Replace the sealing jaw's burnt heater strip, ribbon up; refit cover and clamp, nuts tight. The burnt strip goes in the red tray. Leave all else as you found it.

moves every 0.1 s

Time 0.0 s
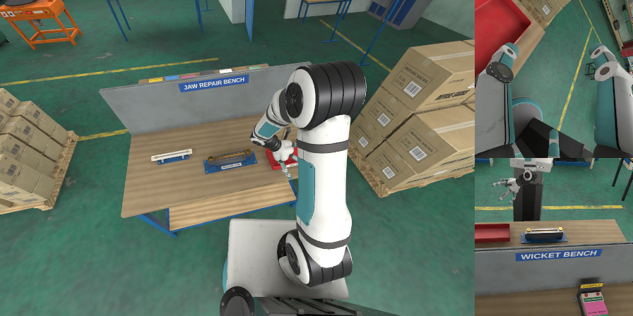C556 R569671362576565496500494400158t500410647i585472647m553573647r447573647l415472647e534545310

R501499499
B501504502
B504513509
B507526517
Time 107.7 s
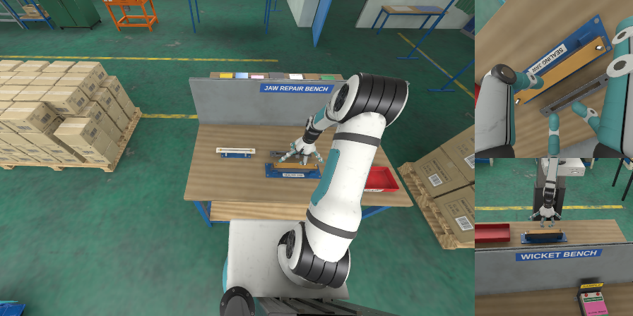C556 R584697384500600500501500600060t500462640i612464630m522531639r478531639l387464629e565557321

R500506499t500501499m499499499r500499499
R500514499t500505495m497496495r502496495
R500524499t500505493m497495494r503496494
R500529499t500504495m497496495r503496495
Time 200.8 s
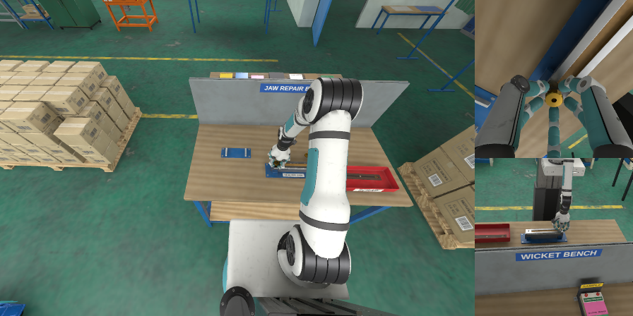C556 R556711384500600500468500405036t500474646i525492646m515521647r485521647l475492647e552562329

hold
Rm499499500r501499500
Rt500504500i497502500m497496500r503496500l504501500
R501500499500502500500t500505500i496502500m497495500r503495500l505502500
Ri496502500m497495500r503495500
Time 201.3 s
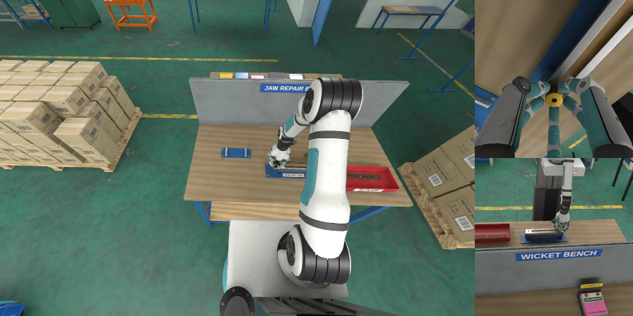C556 R556711384500600500467500406029t500477646i523493646m513518647r487519647l478492647e552563329

R501499499500503500500t500505500i495501500m497496500r503495500l505502500
R501499499500507500500t500499500i495501500m500500499r501499499l505502500
R501499499500512500500t500502499i498501499m497496498r503496498l503501499
R500499499500525500500t500508496i491504495m491489493r508488493l510503494
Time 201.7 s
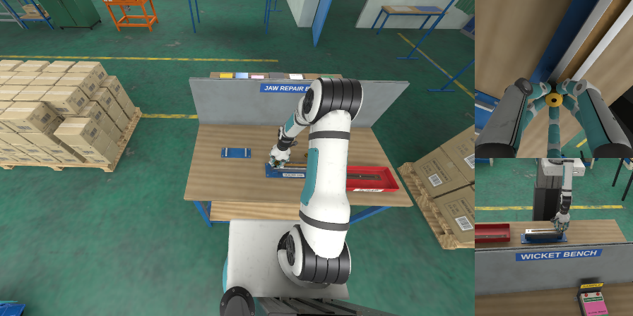C556 R556711384500600500458500409027t500479647i519493647m513517647r488518648l480494647e552563329

R500499499500541500500t500512494i485506491m488484490r511483490l516505490
R501499500501551500500m489486490r510485490l515504491
R501499500501554500500t500512493i484507490m488485489r511484489l516505490
R501499500500554500500t500514492i481508488m486482487r513481487l519505488
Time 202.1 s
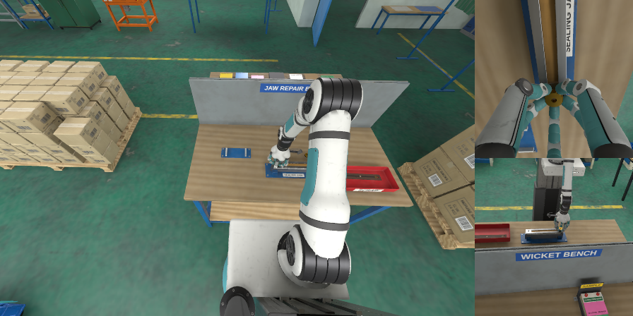C556 R556711384500600500410500456023t500480646i518493646m512515647r489517647l482495646e552563329

R501499500500553500500t500515492i480508487m486482486r513480486l520505487
R501498500500553500500l520505488
R501498499501554500500m485482486
R501499499501554500500
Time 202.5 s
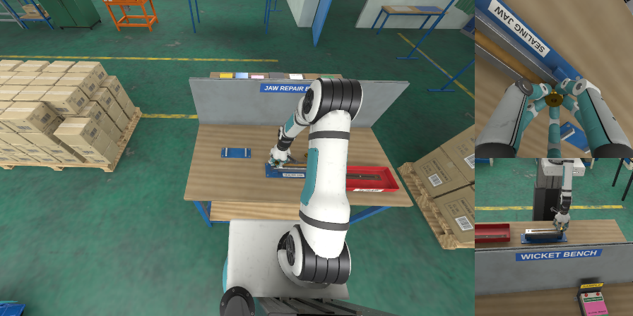C556 R556712384500600500405500532023t500481646i518492646m512515646r489517647l482495646e552563329

R501498500500554500500i481509488
R501498500500553500500
R501499500500553500500
R501498499500554500500
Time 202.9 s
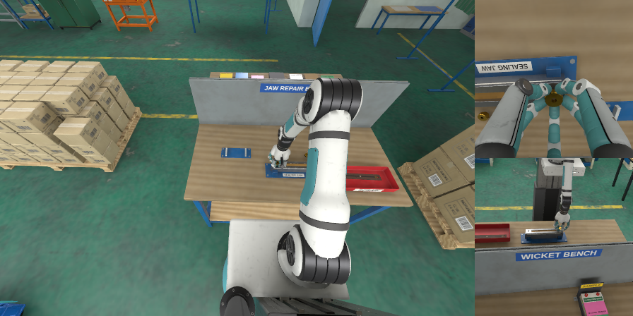C556 R556712384500600500456500590023t500480646i518492646m512515646r489516647l482495646e552563329

R501498499500554500500
R501499499500553500500i482510488r512480486l520504488
R501498499500553500500
R501498499500554500500
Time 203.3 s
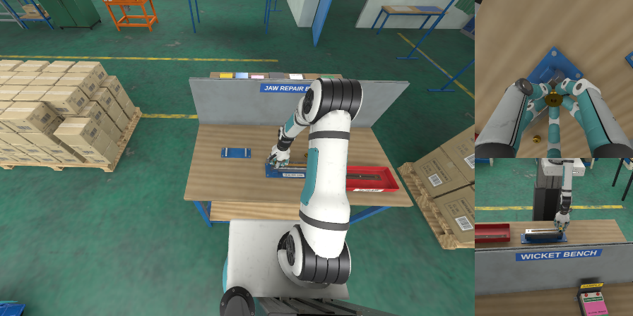C556 R556712384500600500532500595023t500480646i518493646m512515646r489516647l482494646e552563329

R501499500501554500500
R501498499501554500500
R500498499500554500500
R500499500500553500500
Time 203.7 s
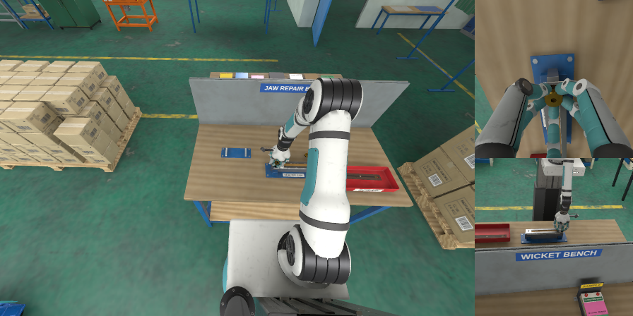C556 R556712384500600500590500544023t500480646i518493646m511515646r488516647l482494646e552563329

R500498499500553500500
R501498499500554500500
R501499499500554500500
R500498499501553500500
